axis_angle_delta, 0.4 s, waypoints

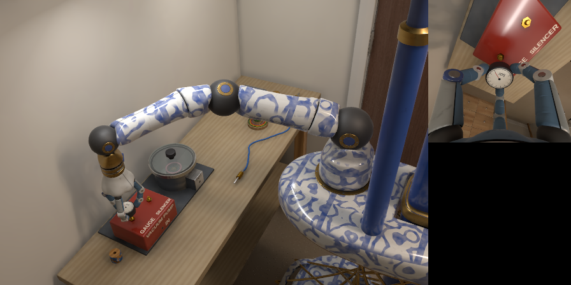R 559 374 143, -1 0 -100, -100 -9 1, 43, tips 0 -30 146, 25 14 146, -26 15 146. Base. Camera -144 919 1066, 44 -63 -64, -86 -51 -9

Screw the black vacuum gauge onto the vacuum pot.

position: 0.2 -0.4 -0.1; rotation: 0.13 -0.48 -0.87 0.2; gripper: 2.8; thumb: 0.0 1.5 -0.6; index: -2.0 -1.1 -0.8; middle: 2.0 -1.0 -0.9
base: 0.0 0.0 0.0
